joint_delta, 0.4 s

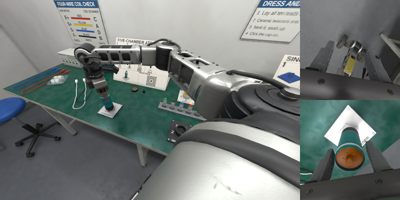R joints 87 30 -87 78 -93 91 -32, 526 -155 100, 0 0 -100, -98 18 0, 57. L joints 117 79 -98 122 -75 103 -111, 332 333 211, -1 0 -100, 43 -91 0, 57. Torso joints 364. Base. Head -44 44. Camera 99 -57 441, 52 -50 -70, -70 -72 0

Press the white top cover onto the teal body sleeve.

R510501502503507507183500 B500500500 E501500
